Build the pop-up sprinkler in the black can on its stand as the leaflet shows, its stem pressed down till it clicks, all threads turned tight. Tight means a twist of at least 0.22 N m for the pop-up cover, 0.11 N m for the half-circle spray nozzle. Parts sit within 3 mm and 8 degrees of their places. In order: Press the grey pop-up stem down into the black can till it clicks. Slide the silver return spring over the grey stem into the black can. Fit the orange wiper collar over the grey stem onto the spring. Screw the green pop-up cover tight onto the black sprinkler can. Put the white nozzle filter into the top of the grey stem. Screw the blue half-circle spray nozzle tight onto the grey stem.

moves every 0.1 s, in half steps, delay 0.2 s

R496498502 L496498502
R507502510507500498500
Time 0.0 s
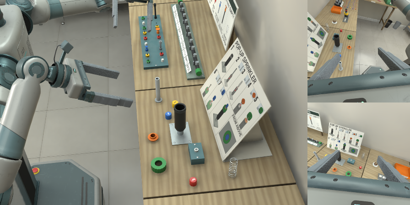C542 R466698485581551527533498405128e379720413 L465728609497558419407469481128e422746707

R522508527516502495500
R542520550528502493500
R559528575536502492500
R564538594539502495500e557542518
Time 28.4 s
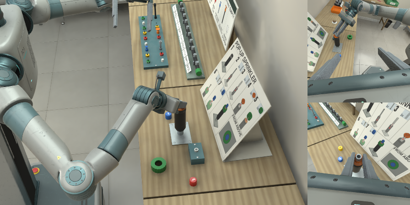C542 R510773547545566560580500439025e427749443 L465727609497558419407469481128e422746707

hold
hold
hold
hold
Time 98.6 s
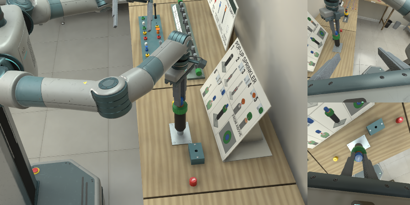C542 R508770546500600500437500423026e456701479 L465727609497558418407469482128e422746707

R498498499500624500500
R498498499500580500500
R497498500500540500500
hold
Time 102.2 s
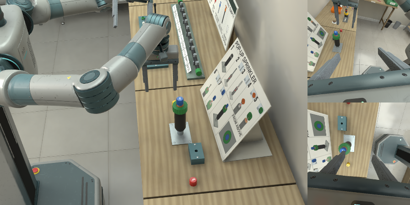C542 R491750543500600500400500498090e447686469 L465728609497558418407469482128e422746707

done
